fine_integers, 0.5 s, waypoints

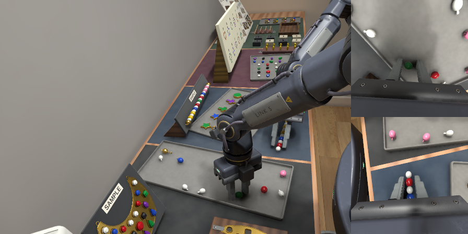R 349 -11 857, -2 57 -82, 100 4 0, 23. L 395 228 858, 0 0 -100, -57 -82 0, 31. Base. Camera 205 719 1440, 49 -69 -53, -85 -50 -14
34875,-1117,85673,-18275,-19095,-5752,2263,39542,22758,85811,-29912,9453,-4,3137,0,0,0

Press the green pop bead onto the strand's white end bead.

34882,-1121,85673,-18263,-19092,-5749,2263,39509,22731,88323,-29790,9839,-4,2337,0,1,-1
